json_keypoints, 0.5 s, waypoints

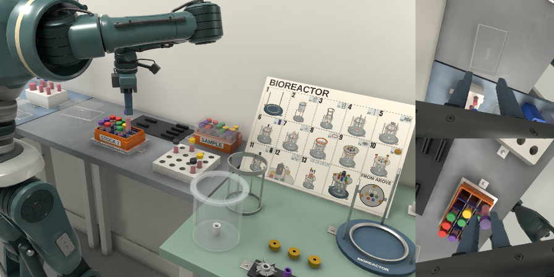R 327 -158 149, 0 0 -100, -71 -70 0, 19. L 467 216 202, 0 0 -100, -99 -16 0, 40. Base. Camera -475 -871 578, 79 42 -44, 49 -87 5
{"right": {"points": [326.5, -157.2, 268.8, 340.7, -143.8, 148.8, 312.9, -171.4, 148.8]}, "left": {"points": [467.1, 216.2, 321.8, 437.7, 211.4, 201.8, 496.5, 221.1, 201.8]}, "base": [0.0, 0.0, 0.000]}

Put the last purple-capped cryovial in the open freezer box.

{"right": {"points": [326.1, -148.6, 253.0, 339.0, -136.0, 133.1, 314.0, -160.8, 133.0]}, "left": {"points": [467.0, 215.9, 322.1, 437.6, 211.1, 202.1, 496.5, 220.8, 202.1]}, "base": [-0.1, -0.1, 0.000]}
